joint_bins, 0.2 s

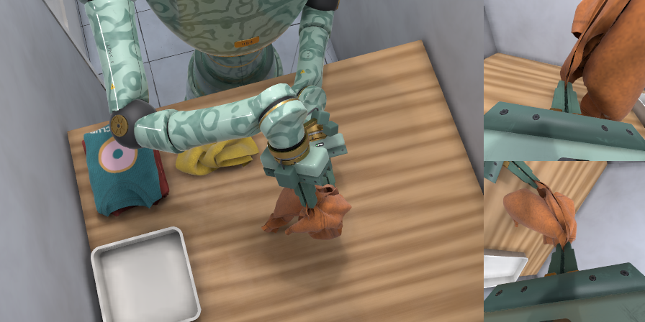R joints 74 9 -58 96 79 -120 -34, 561 4 357, 59 15 -79, 49 71 50, 3. L joints 3 -4 -26 103 -37 -41 54, 530 86 165, 98 -1 -22, -1 -100 0, 3. Torso joints 402. Base. Camera 697 -149 1302, -24 6 -97, 26 96 -1

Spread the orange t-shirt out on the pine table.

134 130 122 124 133 134 128 6 129 128 128 129 134 124 124 0 142 128 128 128
